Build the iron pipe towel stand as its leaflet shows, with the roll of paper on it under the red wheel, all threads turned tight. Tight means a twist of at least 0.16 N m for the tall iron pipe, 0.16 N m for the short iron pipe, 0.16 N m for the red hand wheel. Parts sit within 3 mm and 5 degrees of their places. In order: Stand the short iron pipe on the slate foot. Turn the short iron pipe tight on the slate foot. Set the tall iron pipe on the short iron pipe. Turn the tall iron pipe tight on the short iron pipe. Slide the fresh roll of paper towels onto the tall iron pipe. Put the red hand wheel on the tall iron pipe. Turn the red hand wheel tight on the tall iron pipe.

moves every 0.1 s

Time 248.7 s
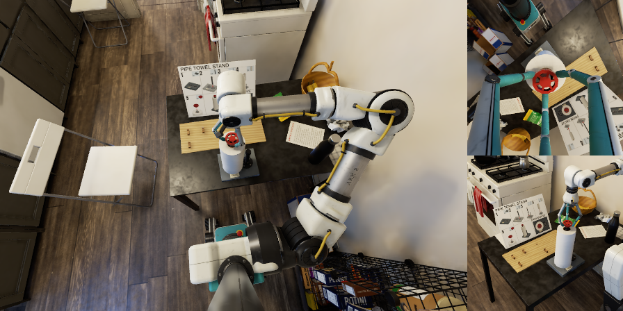C568 R499681341500600499457500590051t500468699i528516699m472516699e587600317

R499499499500575500500
R499499499500575500500
R499499499500575500500e491475482
R499499499500574499500
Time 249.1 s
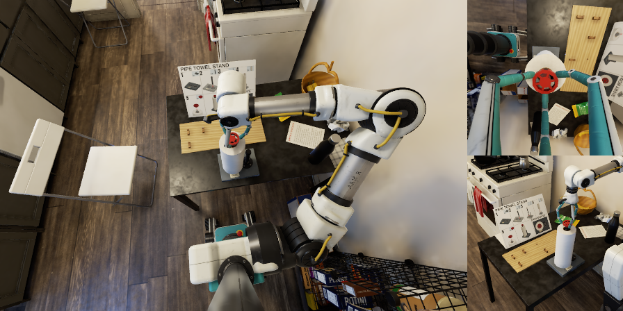C568 R499681341500600499539501592051t500468699i528516699m472516699e585592311

R499499499500566499500
R499499499500555500500
R499499499500535500500
R500499499500518500500
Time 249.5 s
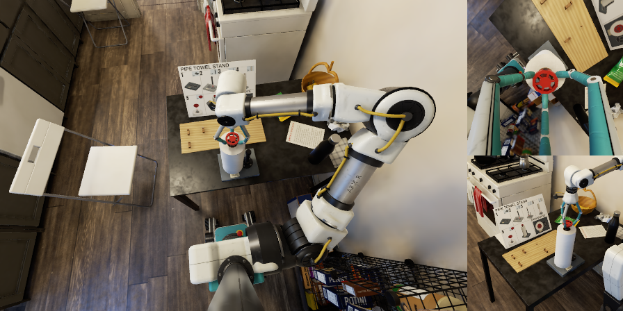C568 R499681341500600499588501548051t500469699i528516699m472516699e581586307

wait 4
Ri486494496m515493496
Rt500505499i493497498m507497498
R499499498500499500500t500501500i500500501m500500501
R499499498500498500500t500499500i501501500m499500500e501499499
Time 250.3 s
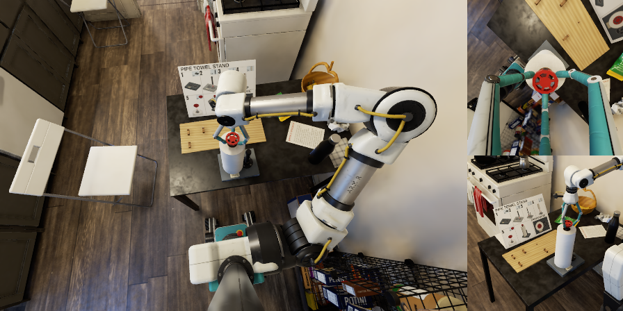C568 R500681341500600499590500544053t500468699i528516699m471516699e581585306

R499499498500495500500t500498500i501501500m499501500
R499499499501486500500t500498500i501501500m498501500
R499499499501471500500t500497500i502501500
R499499499500454500500t500495500i504502500m496502500
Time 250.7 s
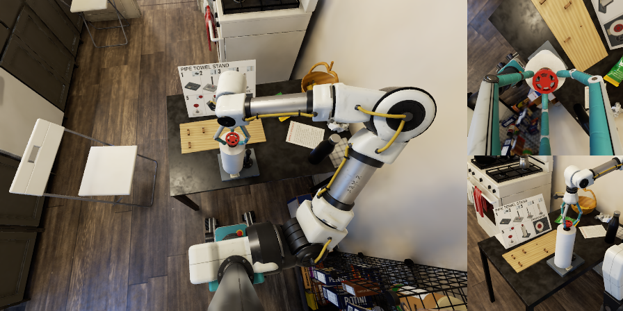C568 R500681341500600500583500556057t500465699i530518700m469517700e582586307

R499499499500440500500i504502500m497502500e513524517
R499499499500431500500
R499499499500426500500e512526517
R499499498500424500500
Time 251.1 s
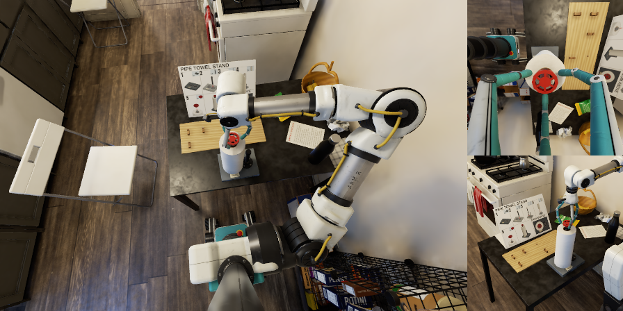C568 R500681341500600500526500597065t500461699i534520700m466519700e585594313

R499499499500423500500e510527516
R499499499500424500500
R499499499500424500500e508525514
R499499498500424500500
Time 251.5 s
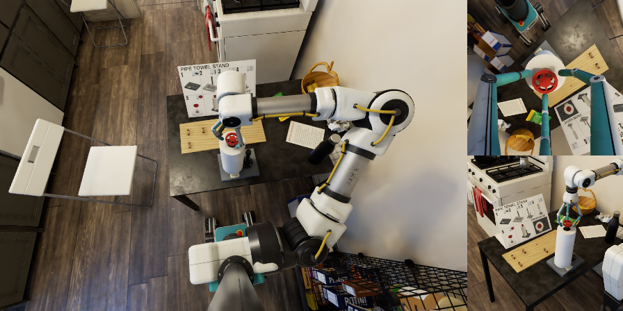C568 R499681341500600500443500582065t500461699i534520700m466519700e588602318

R499499498500424500500e507523512
R499499498500424500500
R499499499500424500500e505523511
R499499499500423500500
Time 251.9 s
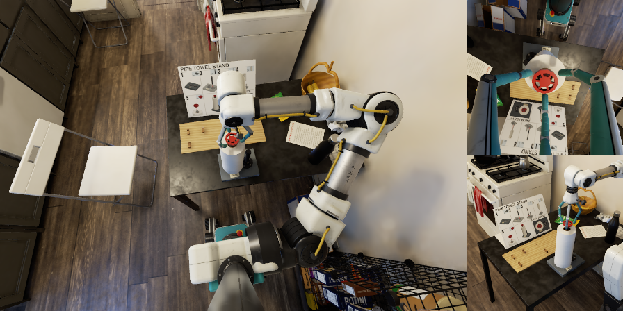C568 R499681341500600500401500511065t500461699i534520700m466519700e589610322

R499499499500423500500e503522510
R499499499500423500500
R499499499500424500500e502521509
R499499499500424500500
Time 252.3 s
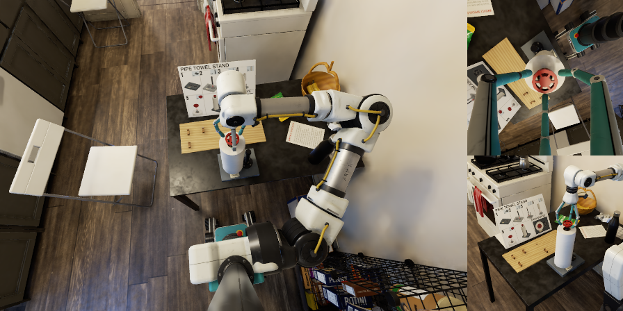C568 R499681341500600499428499431065t500461699i534520700m466519700e589617325

R499499499501424500500e502521508
R499500498500424500500
R499500498500424500500e500519507
R499499499500424500500
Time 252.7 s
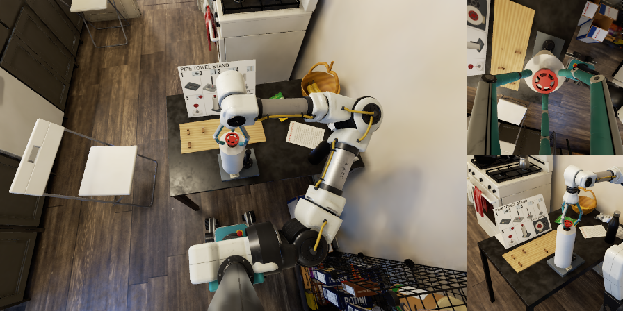C568 R499681341500600499505499400065t500461699i534520700m466519700e588623329

R499499499500423501500e500519506
R499499498500428501500
R499499498500438500500
R499499499501455500500
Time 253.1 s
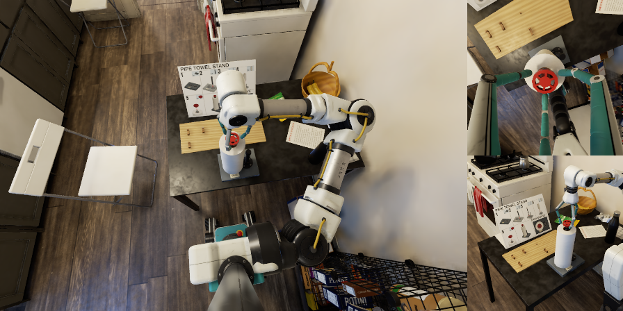C568 R499681340500600499576500435065t500461699i534520700m466519700e588629330

R499499499501474500500
hold
hold
R499499498500499500500
